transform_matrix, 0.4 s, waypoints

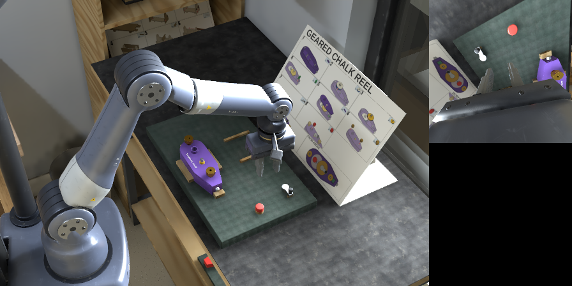R 554 97 105, 0 0 -100, -99 -16 0, 34. Base. Camera 205 -934 1273, 14 69 -71, 98 -20 0
matrix: 0.156 -0.988 -0.001 0.554 -0.988 -0.156 0.004 0.097 -0.004 0.000 -1.000 0.105; gripper: 0.034
base: 0.000 0.000 0.000

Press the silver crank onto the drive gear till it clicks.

matrix: 0.296 -0.955 0.005 0.601 -0.955 -0.296 0.003 0.082 -0.001 -0.006 -1.000 0.080
